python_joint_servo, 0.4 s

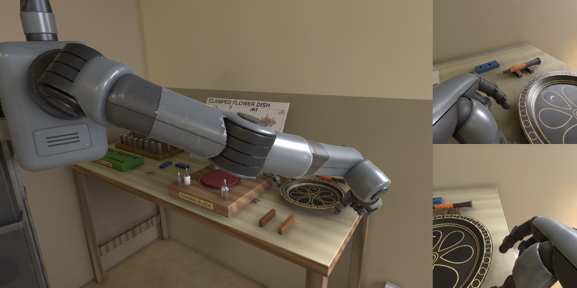R joints 49 50 -57 52 108 -33 8, 719 -322 29, 2 57 -82, 99 -13 -7, 33, tips 17 13 123, 27 80 125, 6 44 75, -13 40 67. L joints 49 9 -53 52 30 -33 73, 720 -69 28, 3 -57 -82, -99 -13 5, 33, tips 17 -12 124, 27 -80 125, 6 -44 75, -13 -40 67. Torso joints 689. Base. Camera 24 -760 469, 49 82 -29, 85 -52 -4
right.servo_j([0.851, 0.875, -0.997, 0.912, 1.887, -0.571, 0.140])
right.gripper.move(0.033)
right.move_thumb(0.017, 0.013, 0.123)
right.move_index(0.027, 0.080, 0.125)
right.move_middle(0.006, 0.044, 0.075)
right.move_ring(-0.013, 0.040, 0.067)
left.servo_j([0.854, 0.164, -0.921, 0.899, 0.515, -0.582, 1.281])
left.gripper.move(0.033)
left.move_thumb(0.017, -0.012, 0.124)
left.move_index(0.027, -0.080, 0.125)
left.move_middle(0.006, -0.044, 0.075)
left.move_ring(-0.013, -0.040, 0.067)
torso.move(0.689)
base.move(0.000, 0.000, 0.000)

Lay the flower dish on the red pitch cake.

right.servo_j([0.852, 0.873, -1.025, 0.946, 1.856, -0.539, 0.195])
right.move_thumb(0.017, 0.012, 0.123)
right.move_middle(0.006, 0.044, 0.074)
left.servo_j([0.873, 0.121, -0.925, 0.841, 0.504, -0.565, 1.290])
left.move_index(0.026, -0.080, 0.125)
